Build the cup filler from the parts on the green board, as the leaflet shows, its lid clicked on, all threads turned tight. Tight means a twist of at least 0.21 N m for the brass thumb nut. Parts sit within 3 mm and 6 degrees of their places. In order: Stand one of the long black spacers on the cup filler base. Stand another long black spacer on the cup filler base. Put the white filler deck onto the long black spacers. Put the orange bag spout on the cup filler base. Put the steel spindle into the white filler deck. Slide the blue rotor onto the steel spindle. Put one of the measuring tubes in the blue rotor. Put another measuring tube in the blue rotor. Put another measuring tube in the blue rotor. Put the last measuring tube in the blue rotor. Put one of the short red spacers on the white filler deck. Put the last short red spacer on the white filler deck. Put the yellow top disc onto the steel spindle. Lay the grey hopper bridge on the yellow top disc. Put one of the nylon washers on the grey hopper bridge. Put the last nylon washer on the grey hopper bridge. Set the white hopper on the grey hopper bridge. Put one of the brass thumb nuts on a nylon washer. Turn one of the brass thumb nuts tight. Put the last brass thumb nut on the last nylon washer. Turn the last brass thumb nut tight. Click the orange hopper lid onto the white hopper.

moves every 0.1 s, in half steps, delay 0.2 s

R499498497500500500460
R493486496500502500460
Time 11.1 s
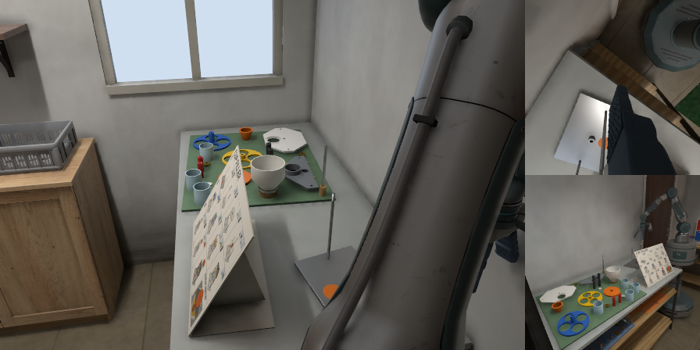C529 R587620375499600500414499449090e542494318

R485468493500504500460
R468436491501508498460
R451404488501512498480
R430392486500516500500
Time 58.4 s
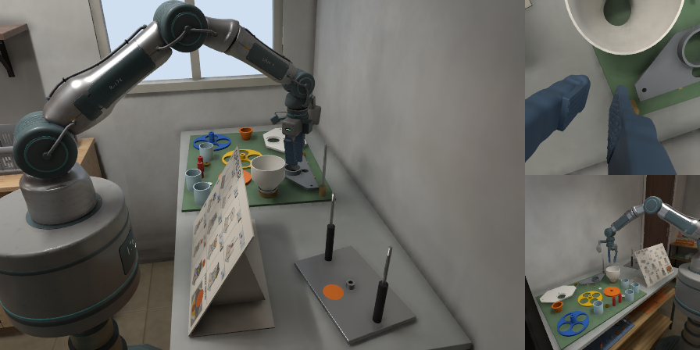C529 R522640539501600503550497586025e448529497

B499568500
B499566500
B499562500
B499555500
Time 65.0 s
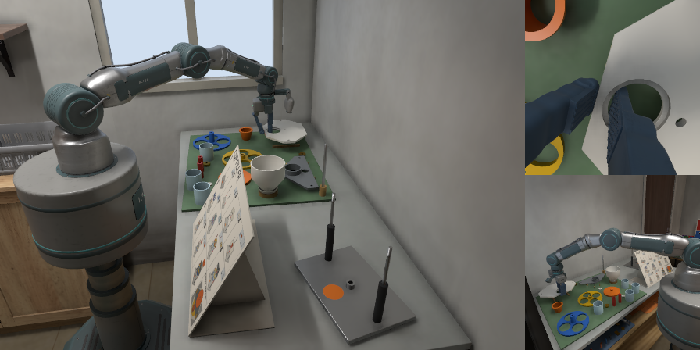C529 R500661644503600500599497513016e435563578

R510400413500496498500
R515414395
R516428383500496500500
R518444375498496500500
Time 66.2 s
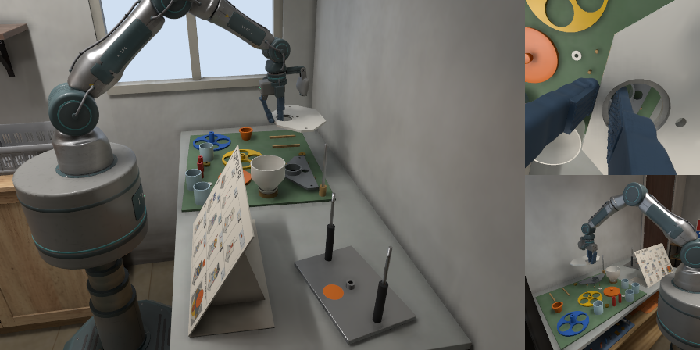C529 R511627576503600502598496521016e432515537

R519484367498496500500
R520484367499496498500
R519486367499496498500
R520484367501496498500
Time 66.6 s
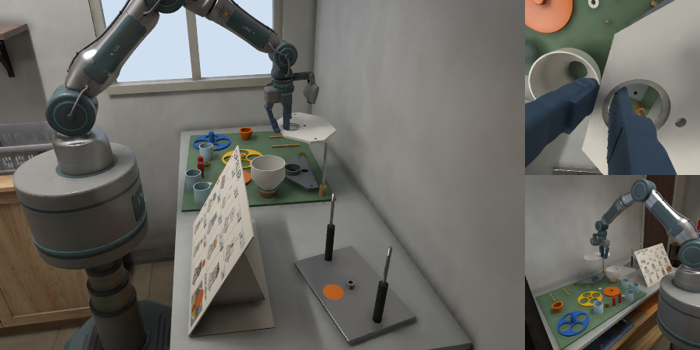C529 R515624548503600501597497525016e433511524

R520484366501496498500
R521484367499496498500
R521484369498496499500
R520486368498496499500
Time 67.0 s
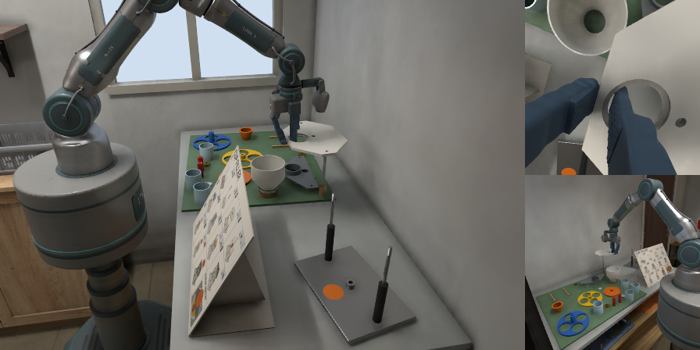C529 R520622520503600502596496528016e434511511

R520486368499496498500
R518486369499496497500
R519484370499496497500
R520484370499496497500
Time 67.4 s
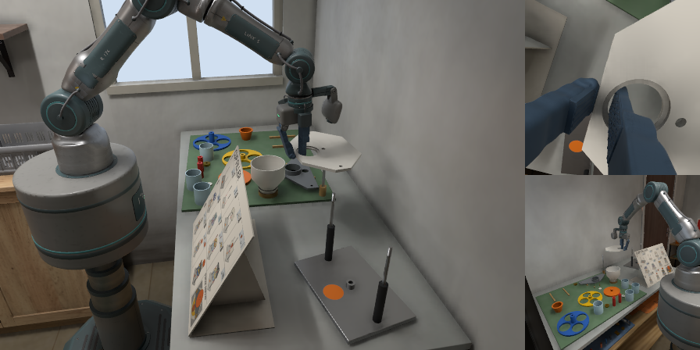C529 R524619492503600502595496531016e437514498

R520486369499496497500
R518486371498496499500
R519484371498496499500
R520484371499496497500
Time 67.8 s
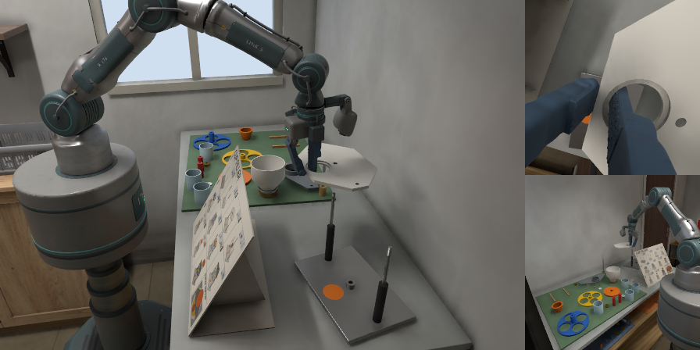C529 R529617464503600503594496534016e441521485

R519488372499496497500
R516500382
R515514398499498497500
R511528431499498497500
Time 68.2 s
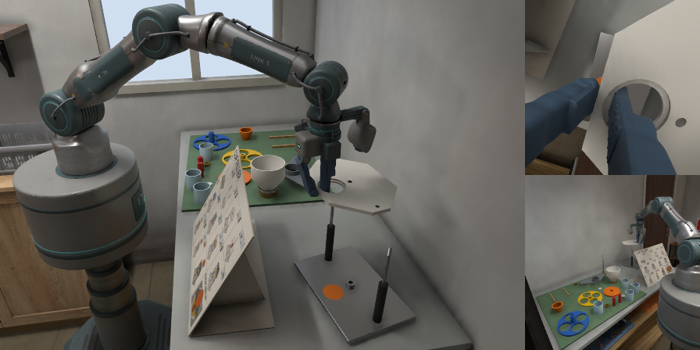C529 R534615436503600503593496537016e446536471

R504536463
R501526487
R498510499
hold
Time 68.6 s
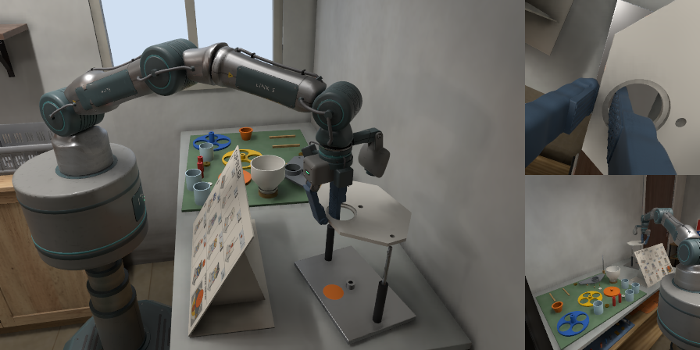C529 R536622422503600503592496538016e449547464

hold
hold
hold
hold
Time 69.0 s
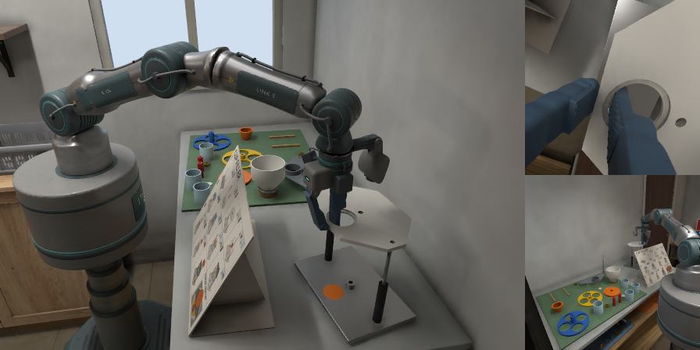C529 R536623422503600502592496538016e449547464

hold
R498494506
R497494507
R497496507
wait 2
R497496503
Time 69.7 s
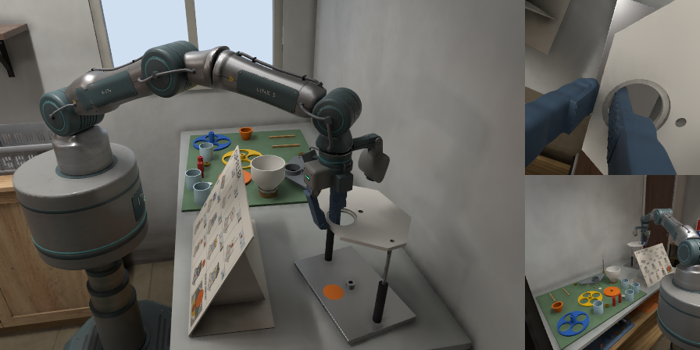C529 R536623423504600502592496538016e449547465

hold
R497498503
R495502502
R495504502
R495504502
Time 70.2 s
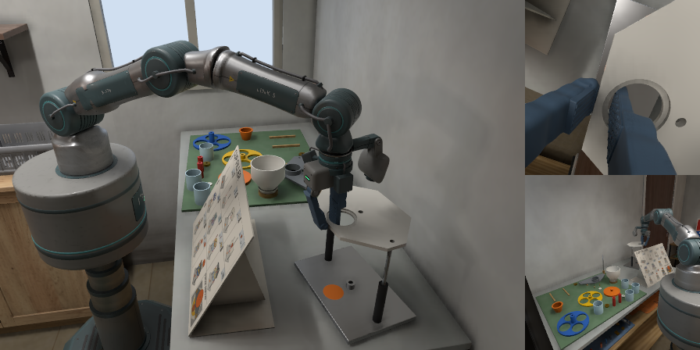C529 R536624423503600502592496538016e449547465

R497506503
R497506503
R497502503
hold
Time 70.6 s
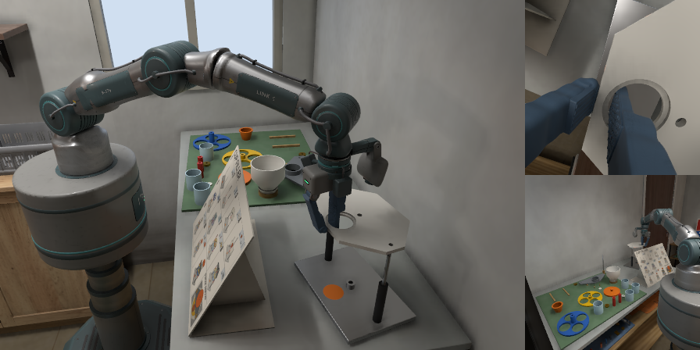C529 R536626423503600502592496538016e449547465

hold
R497510501
R497526501501498498500
R497552503
R497566503
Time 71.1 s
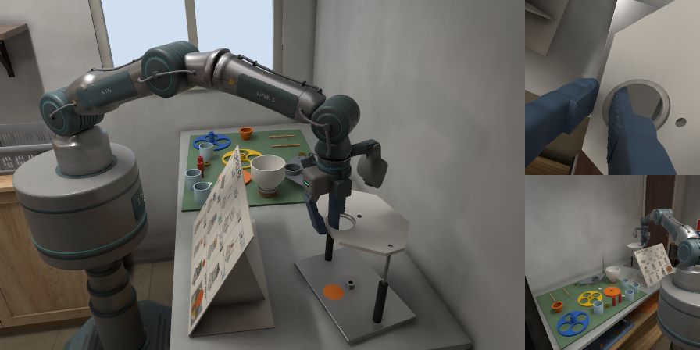C529 R536629423504600502592496538016e449548464

R497576503
R494584504
R494596504
R494606504506500507510
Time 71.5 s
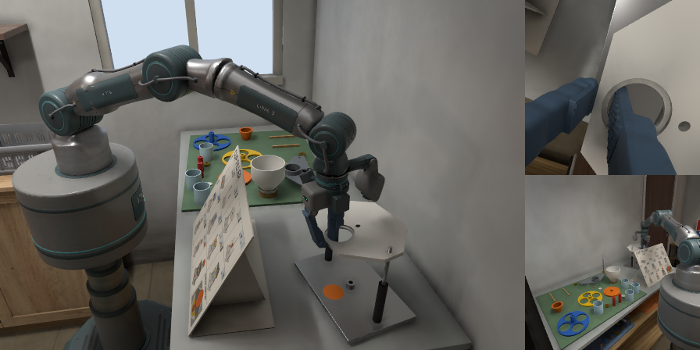C529 R536636423506600500592494539017e451551464

R506506496502500501500
hold
hold
hold
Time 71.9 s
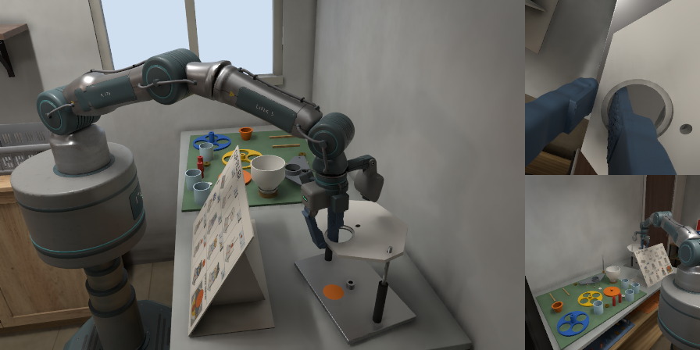C529 R538635423506600497592496539026e451551465

R490486502501500498490
hold
hold
R496494500500500500507
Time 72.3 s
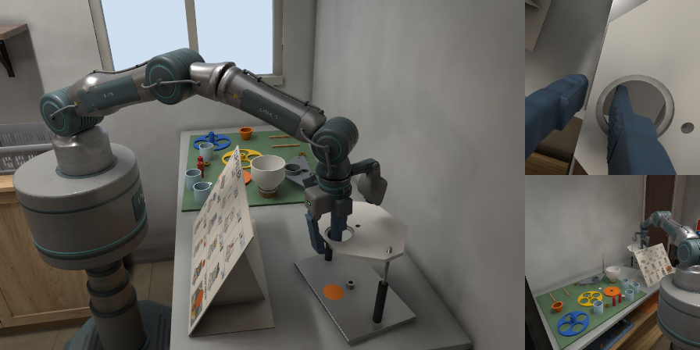C529 R538638422506600499592495539019e450551465

R495492502499500497500
R493488501498500495500
R490486502497500492500
R490486502498502490500
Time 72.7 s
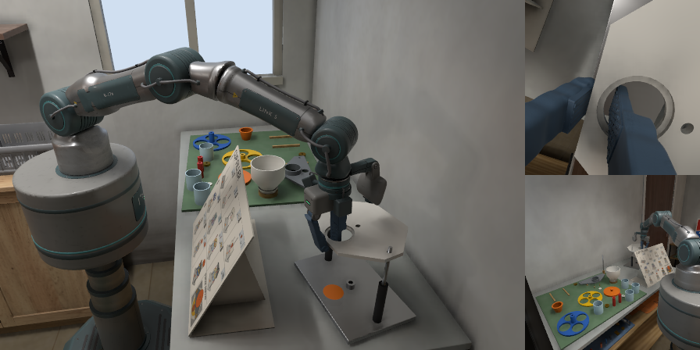C529 R538637422507600499592494539025e449548465

R490486502499502491500
R490486502499500493500
R490488502498500495500
hold
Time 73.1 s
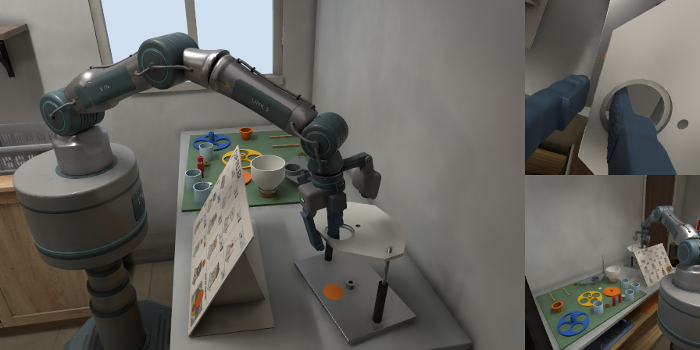C529 R537635423513599498592489539025e447542466

hold
R496496500
hold
hold
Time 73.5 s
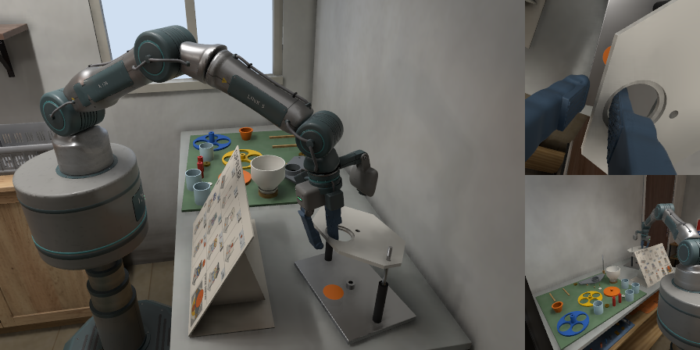C529 R537635423515599497591487539025e446539466

hold
hold
hold
R494496500499500502475
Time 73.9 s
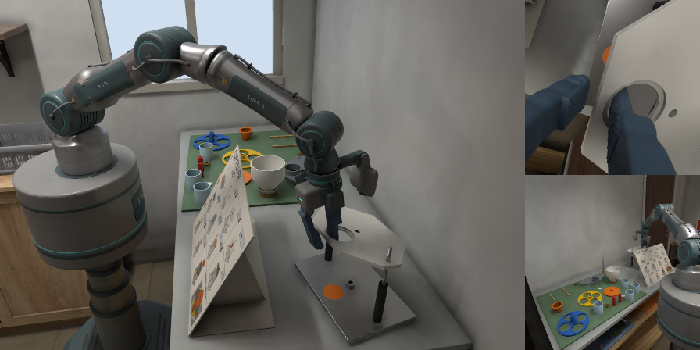C529 R537635423515599497591487539025e446539466

hold
hold
R494494500
hold
hold
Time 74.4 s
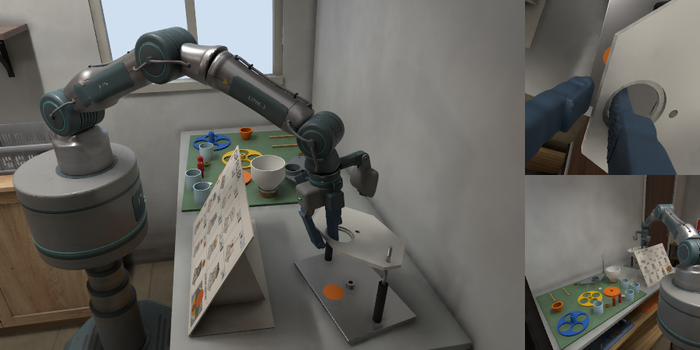C529 R537635423514599497591488539015e446540466

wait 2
R494496500501500498500
R496500500504500495500
R496504500506500492500
R496504500506500490500
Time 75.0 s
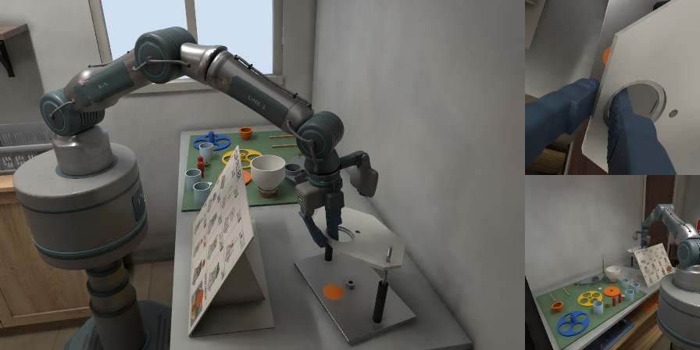C529 R537635423516599497591487539015e446539466

R497502501506500490500
R497502501506500490500
R497502501506500490500
R497502501505500487500
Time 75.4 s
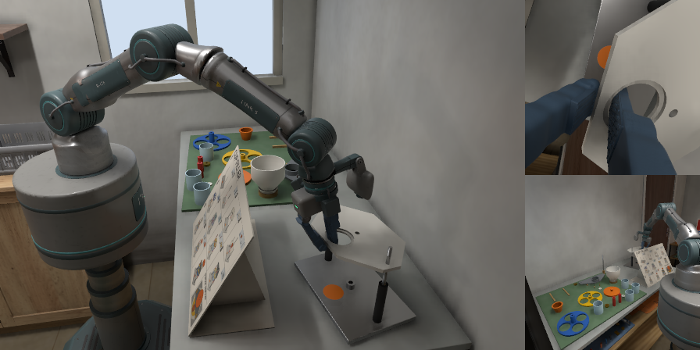C529 R537638423522597502590478538014e444538464

R497504501504500491500
R497504501
R497504501
R497504501
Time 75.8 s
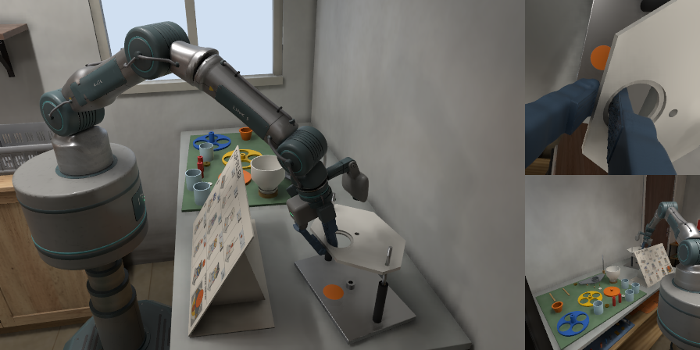C529 R537640423529595506588471537014e443537463

R497504501
R497506501
R497506501
R497506501
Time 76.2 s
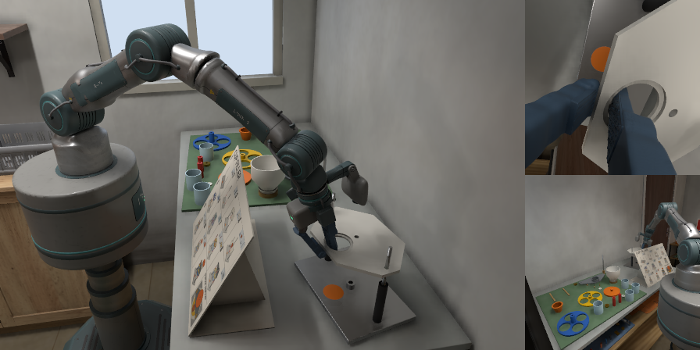C529 R537642423529596506589471537014e443538462

R497506501
R497506501
R497506501
R497504501
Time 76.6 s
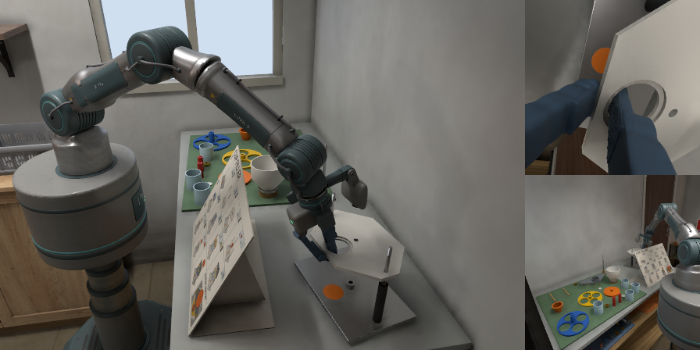C529 R537644423529596506589471537014e444539462

R497506501
R497506501
R497506501
R497506501
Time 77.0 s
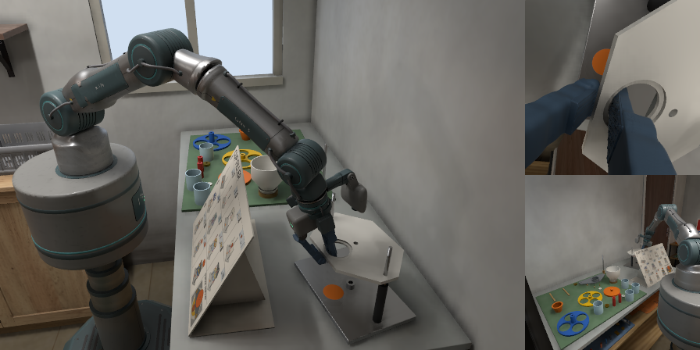C529 R537646423529596506589471537014e444541462

R497506501
R497506501
R497506501
R497506501
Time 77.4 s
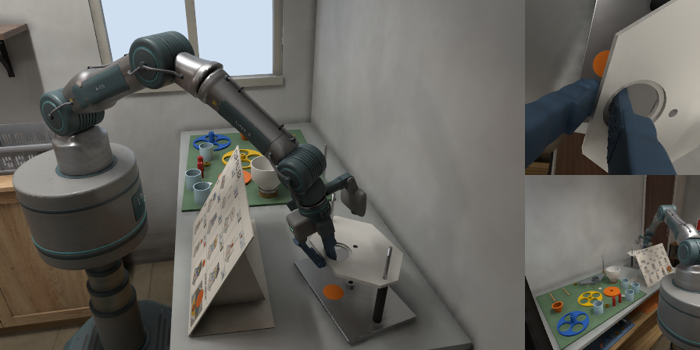C529 R537649423529596506589471537014e445542462

R497504501
hold
R495496502501500498500
hold
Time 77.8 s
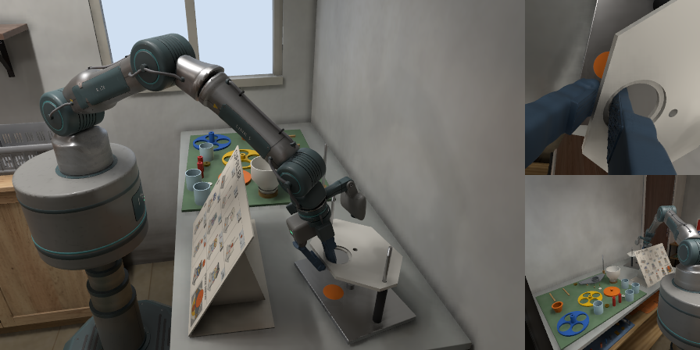C529 R537651423529596505588471537014e445542461

R497496501
hold
hold
hold
R497496501500500500520
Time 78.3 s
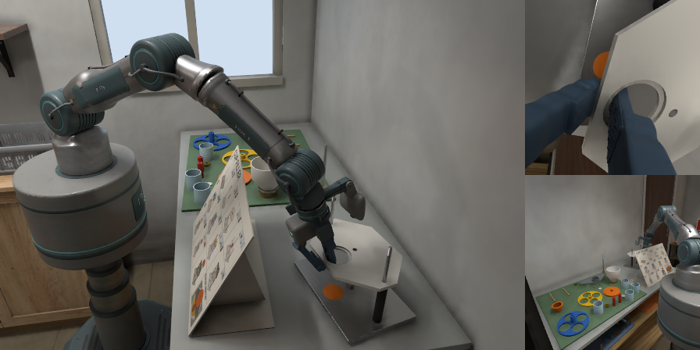C529 R537651423530595506588471537014e445542461

hold
hold
hold
R499494502
R503488503499500504500
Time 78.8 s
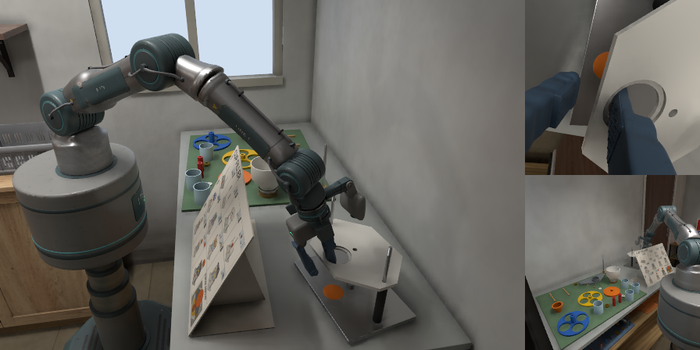C529 R537651423529595506588471537034e445542461

R502474505499498513500
R498458506499498523500
R495454502499498528500
R493460501499500523500
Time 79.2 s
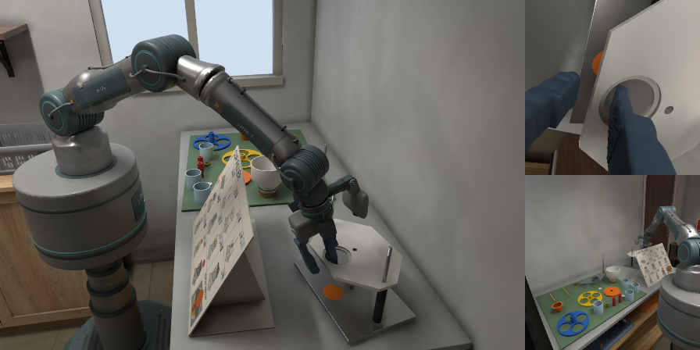C529 R538647423523597506590476537034e447545462

R493476501498500514500
hold
hold
hold
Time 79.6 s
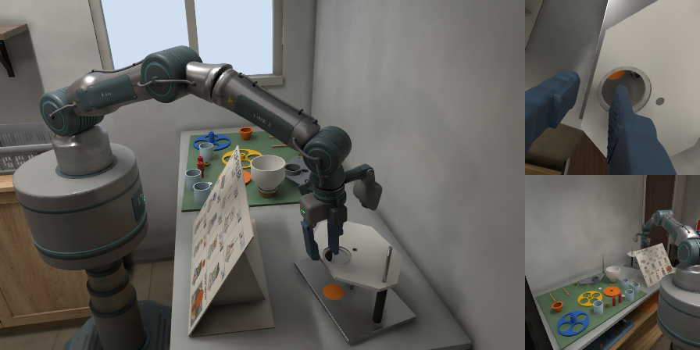C529 R537641423509599505592490538034e449550463

hold
R497496503
R495496513500500500538
R491496533
R483494562
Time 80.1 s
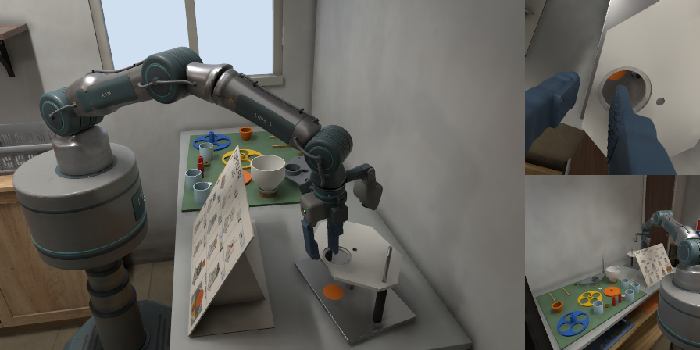C529 R537641424509599505592490538034e449549463

R476492594
R470494618501500498500
R468494630
R467494631501500498500
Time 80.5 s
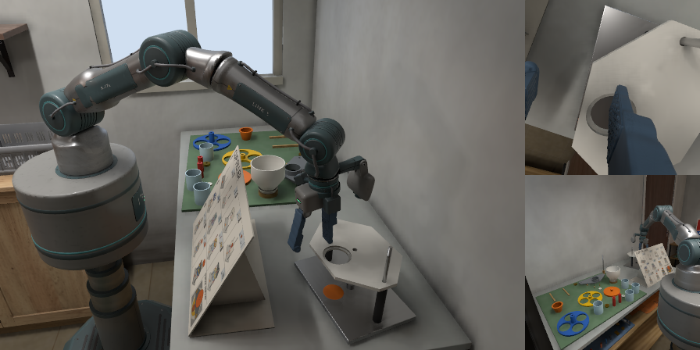C529 R533641438509599505592489538072e446535473

R469494632
R467496631
R467496631503500499500
R467494631
